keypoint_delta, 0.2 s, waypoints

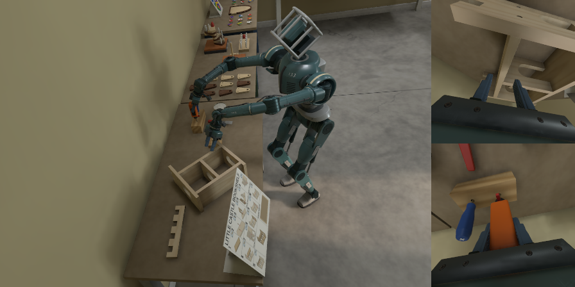R -366 1200 1652, -44 90 4, -8 0 -100, 42. L -246 1200 1253, -41 86 -30, 59 0 -81, 45. Base. Camera 1386, -12 68 72, 99 17 0

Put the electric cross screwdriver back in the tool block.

R501505500501500528496499472 L500500500 B500500500
